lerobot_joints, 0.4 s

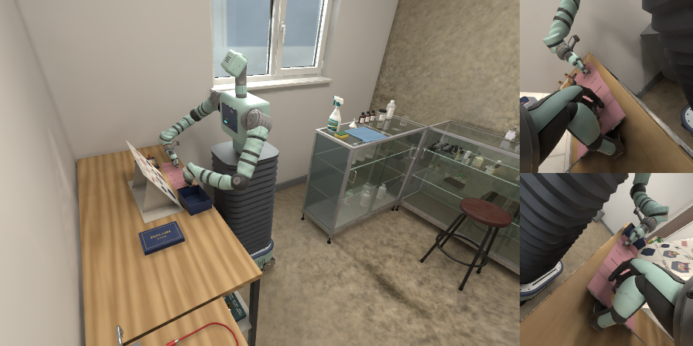R joints 14 58 -34 95 120 -72 -61, 342 -272 0, 0 10 -100, -1 100 10, 28, tips 13 11 90, 13 67 91, 5 36 62. L joints 31 27 -54 97 81 -64 -20, 339 -15 1, 0 -10 -100, -1 100 -10, 29, tips 13 -11 91, 13 -68 91, 5 -36 62. Torso joints 350. Base. Camera 698 1247 864, -48 -71 -51, -84 54 5
{"right_j1.pos": 13.6, "right_j2.pos": 57.9, "right_j3.pos": -33.6, "right_j4.pos": 95.1, "right_j5.pos": 119.7, "right_j6.pos": -72.5, "right_j7.pos": -60.8, "right_grip.pos": 35, "right_thumb_x.pos": 12.9, "right_thumb_y.pos": 11.3, "right_thumb_z.pos": 90.3, "right_index_x.pos": 13.0, "right_index_y.pos": 67.3, "right_index_z.pos": 91.1, "right_middle_x.pos": 5.3, "right_middle_y.pos": 36.5, "right_middle_z.pos": 62.1, "left_j1.pos": 30.8, "left_j2.pos": 26.6, "left_j3.pos": -54.4, "left_j4.pos": 97.0, "left_j5.pos": 80.5, "left_j6.pos": -64.2, "left_j7.pos": -20.0, "left_grip.pos": 36, "left_thumb_x.pos": 12.9, "left_thumb_y.pos": -10.6, "left_thumb_z.pos": 90.8, "left_index_x.pos": 13.4, "left_index_y.pos": -67.5, "left_index_z.pos": 90.9, "left_middle_x.pos": 5.1, "left_middle_y.pos": -36.5, "left_middle_z.pos": 62.3, "t1.pos": 350.0, "forward.pos": 0.0, "left.pos": 0.0, "turn_left.pos": 0.0}

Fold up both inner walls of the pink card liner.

{"right_j1.pos": 19.5, "right_j2.pos": 59.8, "right_j3.pos": -41.3, "right_j4.pos": 102.5, "right_j5.pos": 102.7, "right_j6.pos": -72.5, "right_j7.pos": -42.3, "right_grip.pos": 36, "right_thumb_x.pos": 12.8, "right_thumb_y.pos": 11.3, "right_thumb_z.pos": 90.2, "right_index_x.pos": 12.6, "right_index_y.pos": 67.4, "right_index_z.pos": 91.1, "right_middle_x.pos": 5.3, "right_middle_y.pos": 36.5, "right_middle_z.pos": 62.2, "left_j1.pos": 38.7, "left_j2.pos": 22.7, "left_j3.pos": -60.3, "left_j4.pos": 95.7, "left_j5.pos": 76.2, "left_j6.pos": -78.0, "left_j7.pos": -1.8, "left_grip.pos": 36, "left_thumb_x.pos": 12.9, "left_thumb_y.pos": -11.3, "left_thumb_z.pos": 90.7, "left_index_x.pos": 13.4, "left_index_y.pos": -67.7, "left_index_z.pos": 91.0, "left_middle_x.pos": 5.1, "left_middle_y.pos": -36.5, "left_middle_z.pos": 62.4, "t1.pos": 349.9, "forward.pos": 0.0, "left.pos": 0.0, "turn_left.pos": 0.0}
